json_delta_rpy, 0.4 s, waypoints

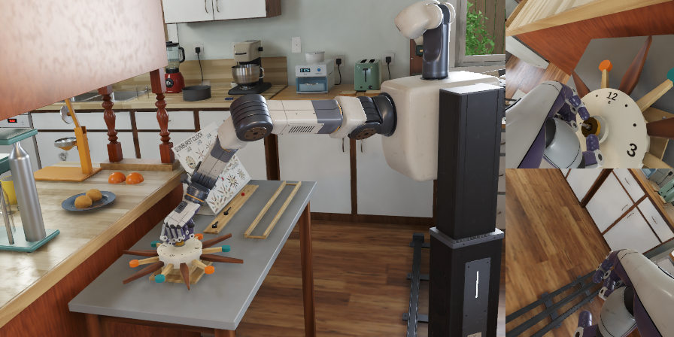R 499 -271 1017, 0 0 -100, 100 0 0, 27, tips 16 18 107, 16 76 107, 6 44 74, -10 41 66, -22 39 60. L 216 754 888, -1 0 -100, 35 -94 -1, 12, tips 17 -28 106, 17 -65 108, 6 -44 65, -10 -40 58, -21 -40 53. Base. Camera -1326 917 1593, 92 -24 -30, -28 -96 -8

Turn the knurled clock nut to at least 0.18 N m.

{"right": {"position": {"x": 0.4, "y": 0.7, "z": -0.2}, "rotation": {"roll": -0.1, "pitch": 0.0, "yaw": 0.0}, "thumb": {"thumb_x": 0.1, "thumb_y": 0.0, "thumb_z": 0.0}, "index": {"index_x": 0.0, "index_y": 0.0, "index_z": -0.1}, "middle": {"middle_x": 0.0, "middle_y": 0.2, "middle_z": -0.6}, "ring": {"ring_x": 0.0, "ring_y": 0.1, "ring_z": 0.1}, "little": {"little_x": 0.2, "little_y": 0.0, "little_z": 0.0}}, "left": {"position": {"x": 1.0, "y": 3.9, "z": -0.8}, "rotation": {"roll": -0.2, "pitch": -0.2, "yaw": -50.9}, "grip": 0.00, "thumb": {"thumb_x": 0.9, "thumb_y": -8.0, "thumb_z": -3.0}, "index": {"index_x": 1.0, "index_y": 9.0, "index_z": -3.0}, "middle": {"middle_x": 0.0, "middle_y": -1.0, "middle_z": -2.0}, "ring": {"ring_x": -1.0, "ring_y": -1.6, "ring_z": -2.3}, "little": {"little_x": -0.2, "little_y": -1.5, "little_z": -2.3}}}
